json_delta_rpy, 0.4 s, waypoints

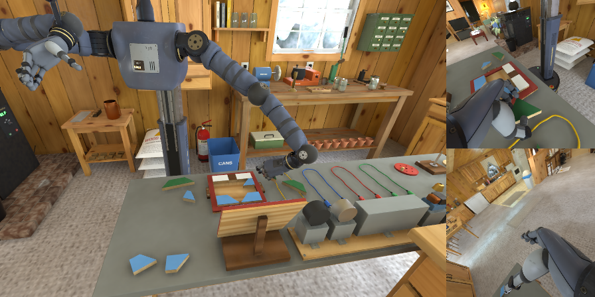R 531 -55 1310, 53 67 -52, 71 -69 -17, 96, tips 15 -12 123, 21 106 124, 4 106 125, -13 107 122, -28 104 102. L 276 575 857, -41 -3 -91, -6 100 0, 28, tips 17 -18 107, 16 -76 108, 6 -45 64, -10 -43 57, -22 -41 51. Base. Camera 1040 457 1428, -85 -10 -51, -13 99 2

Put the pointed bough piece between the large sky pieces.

{"right": {"position": {"x": -0.7, "y": 0.2, "z": 0.2}, "rotation": {"roll": 0.0, "pitch": -0.1, "yaw": 0.0}, "thumb": {"thumb_x": 0.0, "thumb_y": 0.1, "thumb_z": 0.0}}, "left": {"position": {"x": 48.0, "y": -45.7, "z": -0.5}, "rotation": {"roll": 0.3, "pitch": -0.2, "yaw": 37.7}, "grip": 0.13, "thumb": {"thumb_x": -0.1, "thumb_y": -10.5, "thumb_z": -2.7}, "index": {"index_x": 1.1, "index_y": 10.4, "index_z": -3.3}, "middle": {"middle_x": 0.0, "middle_y": 0.2, "middle_z": 0.8}, "ring": {"ring_x": -0.1, "ring_y": -0.2, "ring_z": -0.2}, "little": {"little_x": 0.6, "little_y": -0.1, "little_z": 0.6}}}
